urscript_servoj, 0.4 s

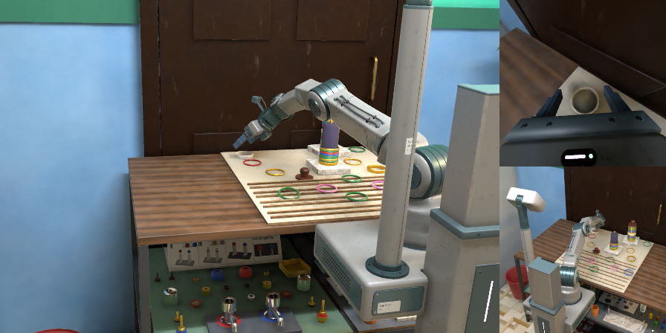R joints -20 70 -25 44 68 40 114, 874 237 65, 54 46 -70, 65 -76 1, 80. Torso joints 444. Base. Camera -997 682 599, 92 -23 -31, -23 -97 3
servoj([-0.3410, 1.2256, -0.4332, 0.7595, 1.1910, 0.7067, 1.9940])
rq_move(69)
set_torso([0.444])
set_base([0.000, 0.000, 0.0000])

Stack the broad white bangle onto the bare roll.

servoj([-0.3374, 1.2351, -0.4227, 0.7633, 1.1979, 0.6952, 1.9772])
set_base([0.000, 0.000, 0.0003])
